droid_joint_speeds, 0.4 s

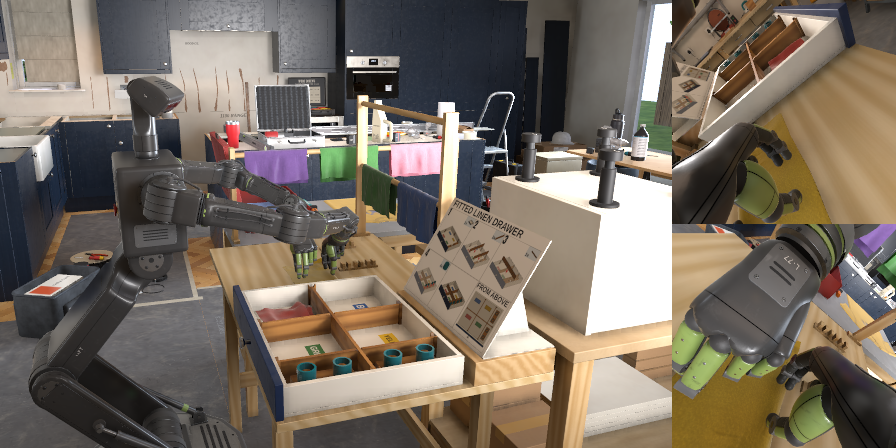R joints 76 13 -89 53 112 -55 -58, 569 11 35, 0 2 -100, 7 100 2, 38, tips 15 20 124, 23 73 125, 6 74 126, -10 40 66, -22 39 59. L joints 79 30 -98 86 110 -47 -50, 465 21 33, 0 -2 -100, 6 100 -2, 38, tips 15 -20 124, 24 -74 125, 6 -73 125, -10 -40 66, -22 -39 59. Torso joints 381. Base. Camera -101 -1676 717, 36 89 -28, 93 -38 0

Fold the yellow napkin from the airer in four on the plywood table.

[-0.06, -0.03, 0.01, -0.07, -0.01, 0.02, -0.06, 0.60, 0.000, 0.000, 0.000, 0.000, 0.000, 0.000, 0.000, 0.000, 0.000, 0.000, 0.000, 0.000, 0.000, 0.000, 0.000, 0.00, -0.02, -0.09, -0.04, 0.05, 0.08, -0.06, 0.60, 0.000, 0.000, 0.000, 0.000, 0.000, 0.000, 0.000, 0.000, 0.000, 0.000, 0.000, 0.000, 0.000, 0.000, 0.000, -0.007, 0.000, 0.000, 0.000]
